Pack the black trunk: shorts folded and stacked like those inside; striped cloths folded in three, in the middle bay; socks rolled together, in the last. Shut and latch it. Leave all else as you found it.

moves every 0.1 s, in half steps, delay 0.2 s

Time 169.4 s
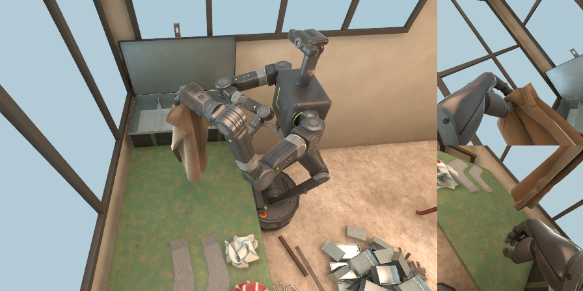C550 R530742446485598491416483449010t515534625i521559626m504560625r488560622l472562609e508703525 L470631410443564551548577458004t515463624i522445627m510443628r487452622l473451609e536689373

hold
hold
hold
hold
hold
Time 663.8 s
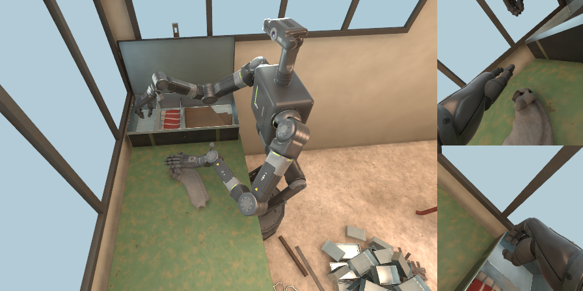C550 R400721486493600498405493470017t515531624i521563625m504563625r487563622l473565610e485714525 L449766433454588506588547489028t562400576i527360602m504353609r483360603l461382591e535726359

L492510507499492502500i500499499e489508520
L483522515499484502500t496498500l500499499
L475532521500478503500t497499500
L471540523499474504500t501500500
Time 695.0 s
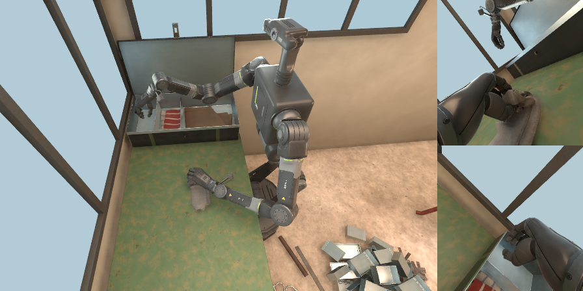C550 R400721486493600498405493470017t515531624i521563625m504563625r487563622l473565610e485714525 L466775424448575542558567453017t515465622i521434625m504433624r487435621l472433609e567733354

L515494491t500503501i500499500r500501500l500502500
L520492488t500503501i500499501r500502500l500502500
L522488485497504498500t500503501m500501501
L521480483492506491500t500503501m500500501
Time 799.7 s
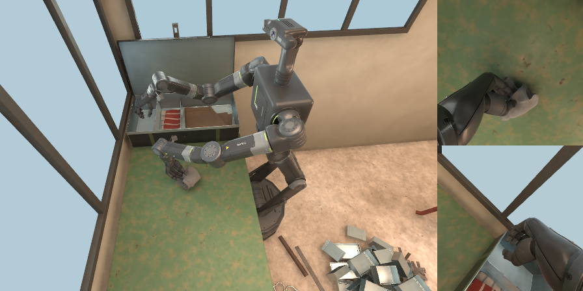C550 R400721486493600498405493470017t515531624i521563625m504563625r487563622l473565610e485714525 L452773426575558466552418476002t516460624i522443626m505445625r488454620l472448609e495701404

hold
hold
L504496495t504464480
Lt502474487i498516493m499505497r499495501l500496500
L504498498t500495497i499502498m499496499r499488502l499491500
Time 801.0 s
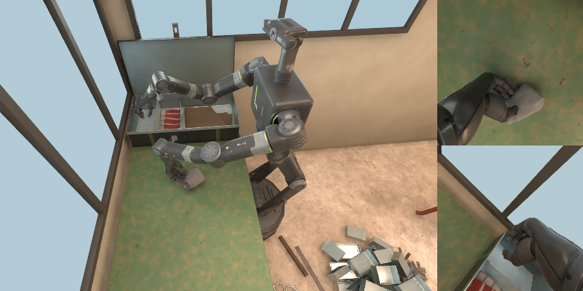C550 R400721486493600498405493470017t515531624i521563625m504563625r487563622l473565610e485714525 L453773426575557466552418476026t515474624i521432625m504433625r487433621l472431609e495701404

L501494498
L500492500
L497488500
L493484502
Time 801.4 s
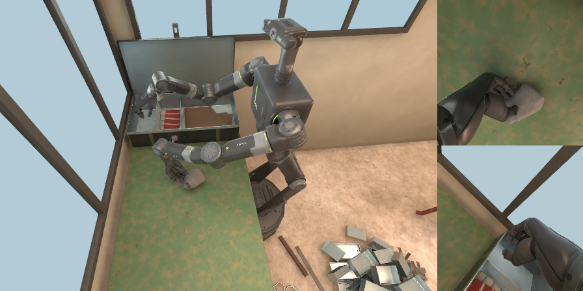C550 R400721486493600498405493470017t515531624i521563625m504563625r487563622l473565610e485714525 L453773426575557466552418476025t515473624i521434625m504433625r487433621l472431609e495701403

L488480506
L485476509
L485470506504500508500
L488468506508500516500
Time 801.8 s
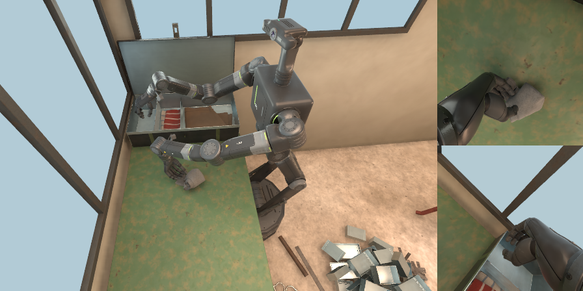C550 R400721486493600498405493470017t515531624i521563625m504563625r487563622l473565610e485714525 L451770426575557466552418476025t515473624i521433625m504433625r487433621l472431609e495699407

L494476498
L501488498503498505500
hold
hold
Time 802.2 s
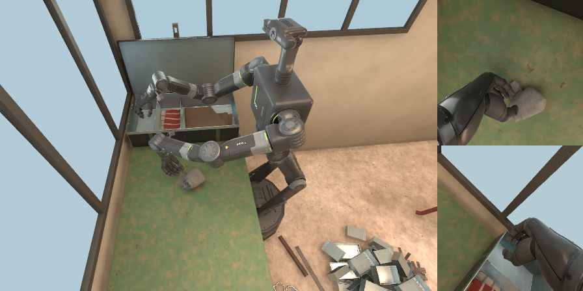C550 R400721486493600498405493470017t515531624i521563625m504563625r487563622l473565610e485714525 L447765428570564468558423474025t515473624i521433625m504433625r487433621l472431609e494698401

hold
L511490496504502511500t500506500i500494500m500494500r500494500l500494500
L519482492510502523500t500511500i500489500m500488500r500488500l500488500
L527476486515502530500t500514500i500486500m500486500r500487500l501488500e529512383
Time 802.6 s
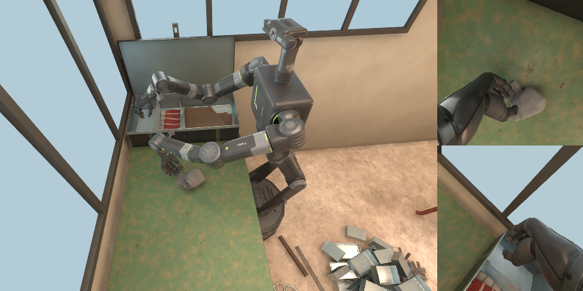C550 R400721486493600498405493470017t515531624i521563625m504563625r487563622l473565610e485714525 L447765428570564469559423474025t515473624i521433625m504433625r487433621l472431609e494698400

L531476486516502531500t500510500r500490500l501492500e533506394
L532478489517502534500l500495500
L532482492517502534500
L530486491517500534500
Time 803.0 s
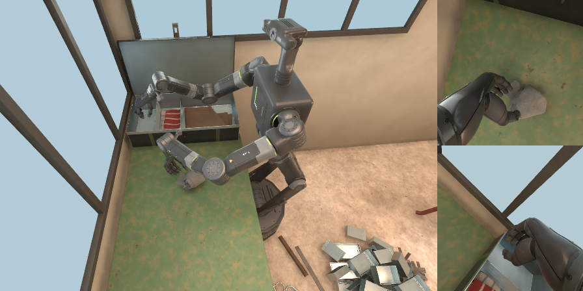C550 R400721486493600498405493470017t515531624i521563625m504563625r487563622l473565610e485714525 L451762426556579474571438467052t515486624i521419626m504419625r487419621l473418610e499700379

L530490491518500532500
L533492491518500532500
L533492491517502534500
L533492491517502534500
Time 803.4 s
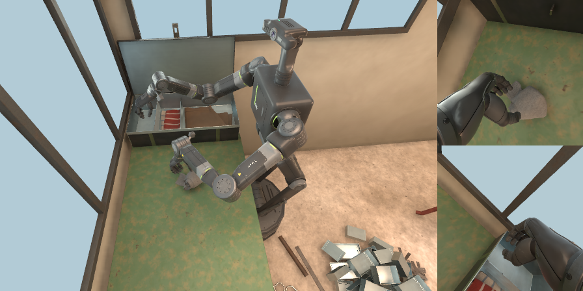C550 R400721486493600498405493470017t515531624i521563625m504563625r487563622l473565610e485714525 L456760425535592484584462461055t515488624i521418625m504418625r487417621l472415610e509702362

L533494491517500534500
L533496491517500534500
L535498492515502532500
L528498494513502523500
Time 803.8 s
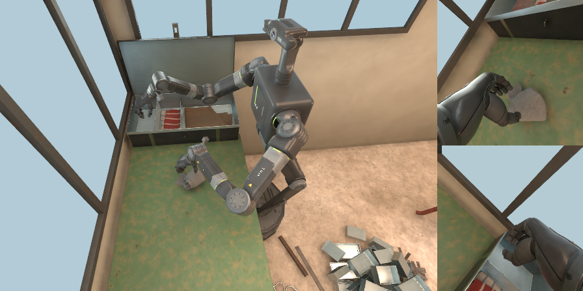C550 R400721486493600498405493470017t515531624i521563625m504563625r487563622l473565610e485714525 L461759423511599495589488457055t515488624i521418625m504418625r487417621l472415610e522706350

L514498498507500511500
hold
hold
L502498501500500500500
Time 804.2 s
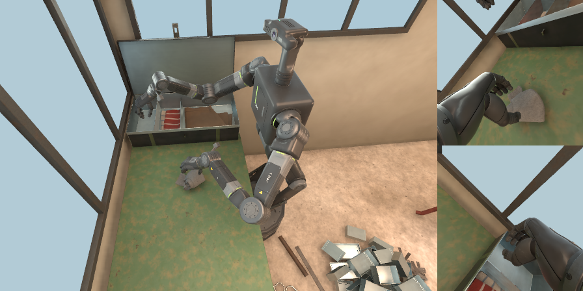C550 R400720486493600498405493470017t515531624i521563625m504563625r487563622l473565610e485714525 L466758422494600503590507456055t515488624i521418625m504418625r487417621l472415610e533708344

L503500500t500498500i500503500m500503500r500503500l500502500
L509504495500504503500t500494500m500501500l500503500
L513512490502508504500t500498500i500502500m500502500l500501500
L518522484503512505500l500501500
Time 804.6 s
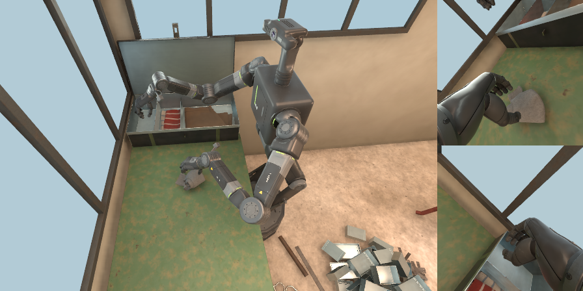C550 R400721486493600498405493470017t515531624i521563625m504563625r487563622l473565610e485714525 L465759422494600503590507456054t515488624i521419625m504419625r487418622l472416610e533708344

L521530481505514507500
L521534481505514509500
L520536485505514509500
L516536490505512507500
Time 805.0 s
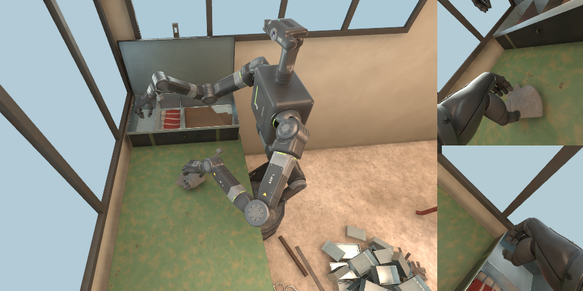C550 R400721486493600498405493470017t515531624i521563625m504563625r487563622l473565610e485714525 L468763420491599506586511450050t515486624i521421625m504420625r487420622l472418610e539708340

L512536492503510505500
L508538493502506504500
L507538498
L506532499e498508506
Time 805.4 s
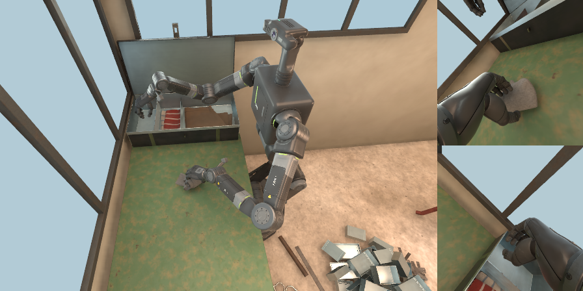C550 R400721486493600498405493470017t515531624i521563625m504563625r487563622l473565610e485714525 L471771417486599510580517443050t515486624i521421625m504420625r487420622l472418610e544708338

L503522500e496504505
L502510501
hold
hold
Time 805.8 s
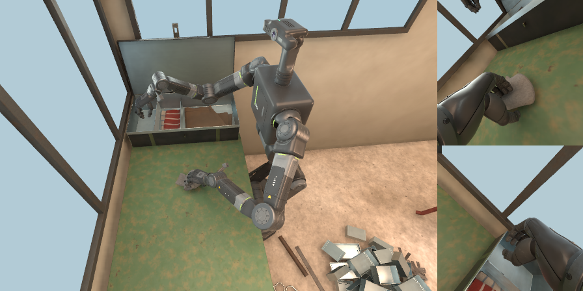C550 R400721486493600498405493470017t515531624i521563625m504563625r487563622l473565610e485714525 L472777416485598511579518442050t515486624i521421625m504420625r487420622l472418610e545710339

hold
hold
hold
L499500502
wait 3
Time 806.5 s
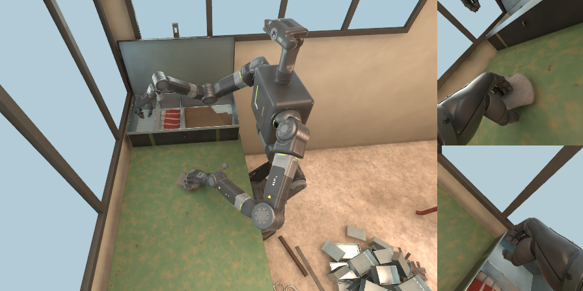C550 R400721486493600498405493470017t515531624i521563625m504563625r487563622l473565610e485714525 L471778416485598511579518442050t515486624i521421625m504421625r487420622l472418610e545710339

L502508501
L502516501
L503520502
L504516501m500500501
hold
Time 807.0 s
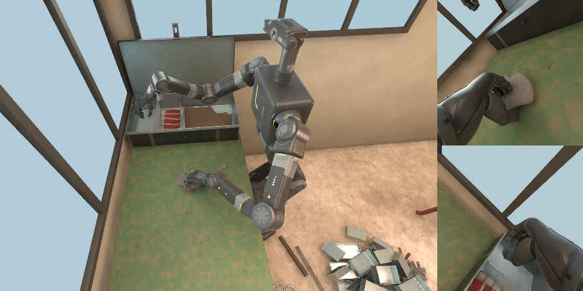C550 R400721486493600498405493470017t515531624i521563625m504563625r487563622l473565610e485714525 L471780416485598511579518442050t515486624i521421625m504421625r487420621l472418610e545711340

L503510500
L503510500
hold
hold
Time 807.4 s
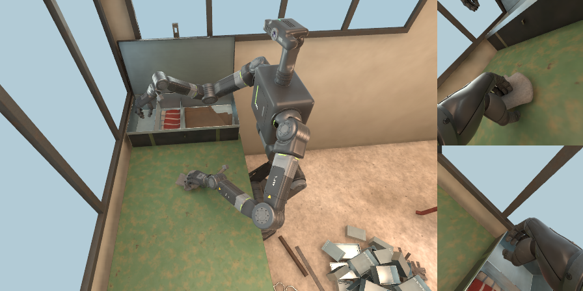C550 R400720486493600498405493470017t515531624i521563625m504563625r487563622l473565610e485714525 L471780417484598511579520442050t515486624i521421625m504421625r487420621l472418610e545712340

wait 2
Lm501499501
Lt500497500i500503500m500503501r500503500l500501499
L503510502500500497500t500495500i500505500m500505500r500505500l500503499
L500510503501500498500i500505500r500505500l500504500
L500510503500500500500t500496500i500505500m500504500r500505500l500506500
L502510501502500501500t500496500i500505500m500504501r500505500l500506500
L502510501502500501500t500496500i500505500r500505500l500505500
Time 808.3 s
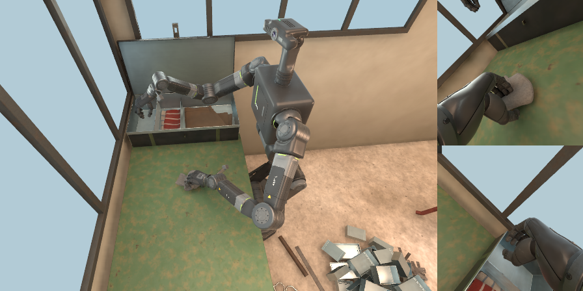C550 R400720486493600498405493470017t515531624i521563625m504563625r487563622l473565610e485714525 L471780417483598512579521442042t515482624i521425625m504425624r487424621l472421609e545713341

L502510501502500501500t500496500i500505500m500503501r500505500l500505500
L500510503503500502500t500496500i500505500m500504501r500505500l500505500
L500510503503500502500t500496500i500505500r500505500l500505500
L502512501505500504500t500496500i500506500m500504501r500505500l500505500
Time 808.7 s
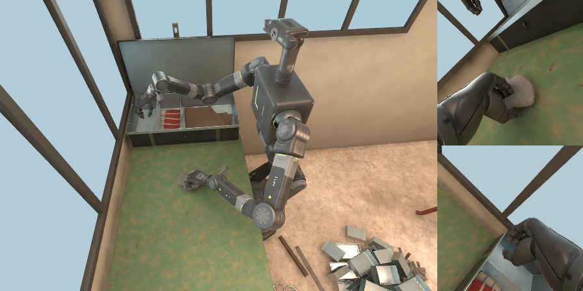C550 R400720486493600498405493470017t515531624i521563625m504563625r487563622l473565610e485714525 L470780418480597514578524442033t515477624i521430625m504429624r487430621l472428609e546714341

L502512501503500505500t500495500i500506500m500504501r500505500l500505500
L500510503505498507500t500495500i500506500r500505500l500505500
L500512503507498508500t500495500i500507500m500504501r500505500l500505500
L500512503510500510500t500495500i500507500m500504501r500505500l500505500
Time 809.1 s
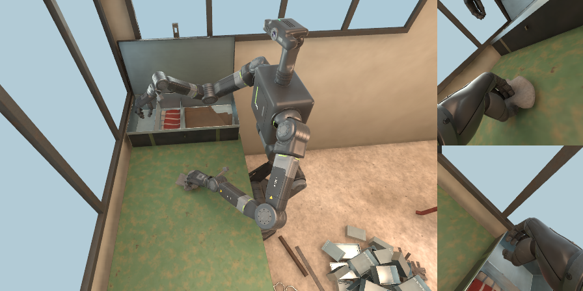C550 R400720486493600498405493470017t515531624i521563625m504563625r487563622l473565610e485714525 L469780418475595518577530443023t515473625i521435626m504435625r487436621l472435609e549716342

L502512501510500513500t500494500i500508500m500504501r500505500l500505500
L502512501513500516500t500493500i500508499m500504501r500505500l501505500
L502514501513500518500t499492499i500510498m500504500r500506500l501505500
L502514501512500514500t499497499i500505499m500505500r500506500l500505500
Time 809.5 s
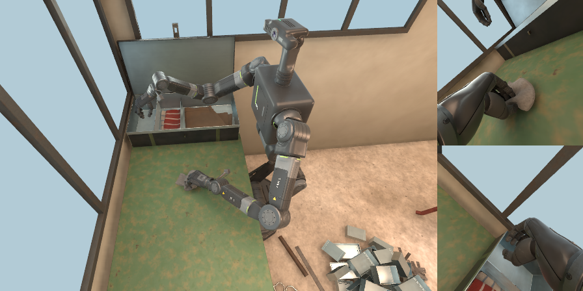C550 R400720486493600498405493470017t515531624i521563625m504563625r487563622l473565610e485714525 L468780419467591524574541446014t516469625i521441627m504440625r487441622l472441609e554720344

L502514501507498508500m500505500r500506499l500505500
Lt500493498i499505498m501500500r501507499
L502512501500500500500t501477493i499513495m501503498
Lt503464485i498520491m501507496r501506498
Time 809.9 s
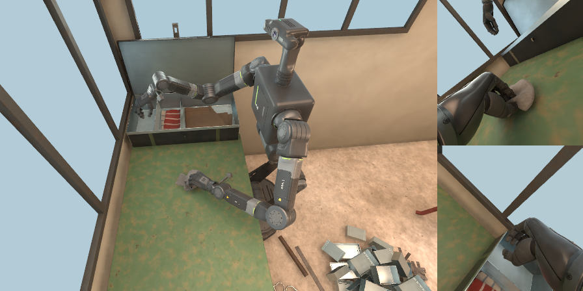C550 R400720486493600498405493470017t515531624i521563625m504563625r487563622l473565610e485714525 L467780420458585531569553450010t515469626i521445627m503444626r487446622l472448609e561725347

Lt505458478i498525488m500509495r501507497
Lt504460479
hold
hold
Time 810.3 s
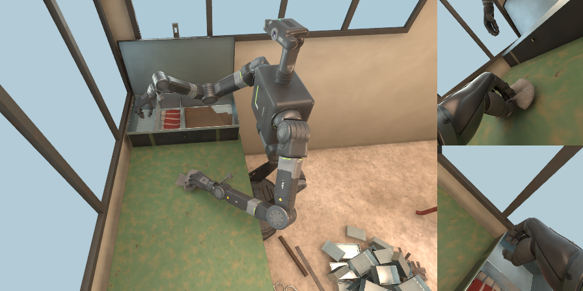C550 R400720486493600498405493470017t515531624i521563625m504563625r487563622l473565610e485714525 L467781420457584532568554450004t517464625i523446626m504444624r487449622l472450609e561726347

Li498527488m501509497
L501510498l500501500
Lt504462479
L501506498497498495500i498528487m502510496l500501500
L504502498493498489500t504461479
L504492498490498484500r501505498
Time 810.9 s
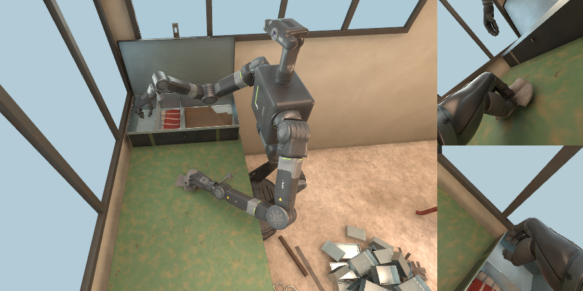C550 R400720486493600498405493470017t515531624i521563625m504563625r487563622l473565610e485714525 L468781420457584532568554450003t516462624i521444627m503445624r487450622l472450609e561726347

L505484497486498479500i498528487
L505478497483498476500
L503472500483498473500
L500470503483496473500
